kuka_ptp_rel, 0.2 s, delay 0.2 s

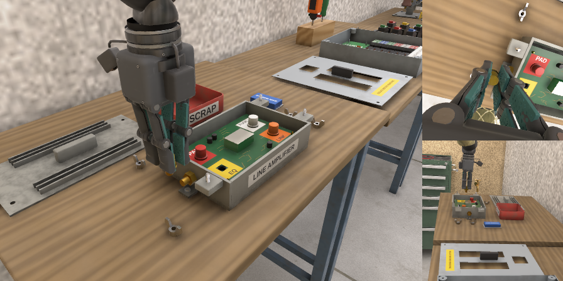R joints 135 23 50 100 -49 -70 66, 718 -46 97, -1 0 -100, -20 -98 1, 14. Torso joints 453. Camera 466 253 352, 44 -73 -52, -86 -51 -1

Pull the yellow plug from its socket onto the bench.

PTP_REL {A1 -1.34, A2 -0.86, A3 -0.70, A4 0.17, A5 -0.85, A6 1.86, A7 0.65}
GRIP(0.0)
SET_torso({t1 0.8})
